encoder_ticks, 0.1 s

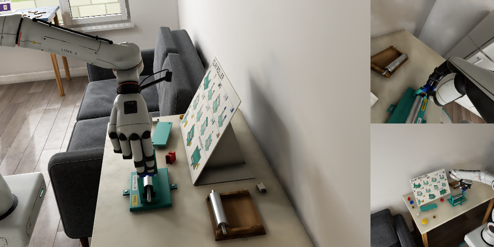R joints -8 6 108 -67 91 86, 546 -81 140, 1 -4 -100, -2 -100 4, 14, tips 22 49 176, 33 84 178, 9 84 177, -15 60 80, -31 59 72. Torso joints 394. Base. Camera 596 -1030 730, 6 89 -45, 99 -11 -8
1961,2122,3278,1286,3080,3026,14,22,49,176,33,84,178,9,84,177,-15,60,80,-31,59,72,394,0,0,2048

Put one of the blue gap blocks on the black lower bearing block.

1960,2121,3287,1287,3071,3039,0,22,61,173,32,77,176,9,78,175,-14,60,80,-30,59,73,394,0,0,2048
